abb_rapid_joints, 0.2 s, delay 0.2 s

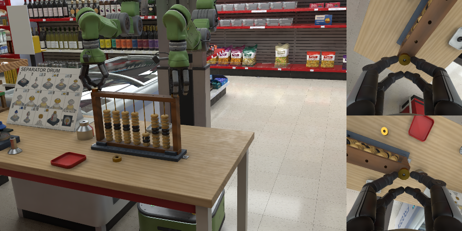R joints -7 8 78 18 133 130 -145, 581 -131 1049, 0 0 -100, 27 -96 0, 24, tips 19 -20 147, 18 20 147, -18 8 143, -18 -7 143. L joints 3 29 26 61 112 157 136, 615 229 1047, 1 0 -100, -89 -47 0, 24, tips 18 20 147, 18 -20 147, -18 -8 143, -18 8 143. Torso joints 821. Base. Camera 1817 652 1372, -89 -33 -31, -34 94 -5
T_ROB_R: MoveAbsJ [-7.4,8.5,77.6,17.5,133.4,129.7,-145.3], vmax, fine, tool0;
T_ROB_R: g_MoveTo 23.8;
T_ROB_R: Set_thumb [18.9,-19.6,147.3];
T_ROB_R: Set_index [18.4,20.2,146.8];
T_ROB_R: Set_middle [-18.4,8.0,142.6];
T_ROB_R: Set_ring [-18.4,-7.1,142.8];
T_ROB_L: MoveAbsJ [3.4,29.4,26.2,61.0,112.1,157.2,136.3], vmax, fine, tool0;
T_ROB_L: g_MoveTo 24.0;
T_ROB_L: Set_thumb [18.1,20.2,146.7];
T_ROB_L: Set_index [18.4,-19.9,146.7];
T_ROB_L: Set_middle [-18.4,-7.6,142.5];
T_ROB_L: Set_ring [-18.4,7.6,142.5];
Set_torso [821.0];
Set_base [0.0,0.0,0.0];

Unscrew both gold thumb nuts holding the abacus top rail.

T_ROB_R: MoveAbsJ [-7.4,8.5,77.6,17.5,133.3,129.7,-145.1], vmax, fine, tool0;
T_ROB_R: g_MoveTo 36.0;
T_ROB_R: Set_thumb [18.9,-27.1,146.3];
T_ROB_R: Set_index [18.4,24.8,146.8];
T_ROB_R: Set_middle [-18.4,23.0,145.8];
T_ROB_R: Set_ring [-18.4,-23.3,146.0];
T_ROB_L: MoveAbsJ [3.4,29.5,26.1,61.0,112.2,157.1,136.3], vmax, fine, tool0;
T_ROB_L: g_MoveTo 35.2;
T_ROB_L: Set_thumb [18.1,25.0,146.7];
T_ROB_L: Set_index [18.4,-24.9,146.7];
T_ROB_L: Set_middle [-18.4,-22.7,145.7];
T_ROB_L: Set_ring [-18.4,22.7,145.7];
Set_base [0.0,0.1,0.0];
